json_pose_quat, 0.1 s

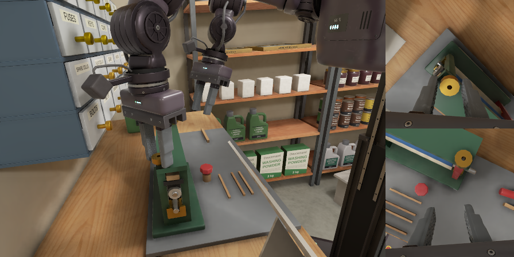R 492 -72 196, 32 12 -94, 50 -87 6, 39. L 616 149 183, 0 0 -100, 64 -77 0, 33. Base. Camera 596 495 371, -12 -92 -38, -99 16 -7
{"right": {"position": [0.492, -0.072, 0.196], "rotation": [0.015, -0.950, -0.259, -0.174], "gripper": 0.039}, "left": {"position": [0.616, 0.149, 0.183], "rotation": [0.001, 0.941, 0.339, 0.000], "gripper": 0.033}, "base": [0.000, 0.000, 0.000]}

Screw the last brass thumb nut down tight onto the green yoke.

{"right": {"position": [0.492, -0.071, 0.196]}, "left": {"rotation": [0.000, 0.855, 0.518, 0.000], "gripper": 0.039}, "base": [0.000, 0.000, 0.001]}
